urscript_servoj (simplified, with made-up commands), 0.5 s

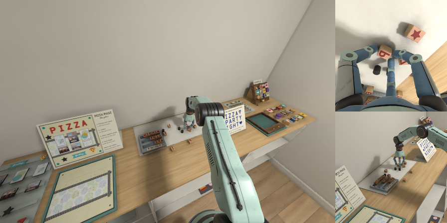R joints 21 62 54 2 59 162, 619 -242 34, 0 0 -100, -100 7 0, 31, tips 0 -43 147, 12 7 147, -12 7 147. Torso joints 311. Base. Camera 49 177 736, 73 -30 -62, -38 -93 0
servoj([0.3667, 1.0893, 0.9402, 0.0408, 1.0311, 2.8295])
rq_move(199)
set_thumb([0.000, -0.043, 0.147])
set_index([0.012, 0.007, 0.147])
set_middle([-0.012, 0.007, 0.147])
set_torso([0.311])
set_base([0.000, 0.000, 0.0000])

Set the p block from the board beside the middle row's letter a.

rq_move(243)
set_thumb([0.000, -0.030, 0.146])
set_index([0.007, 0.003, 0.146])
set_middle([-0.007, 0.003, 0.146])
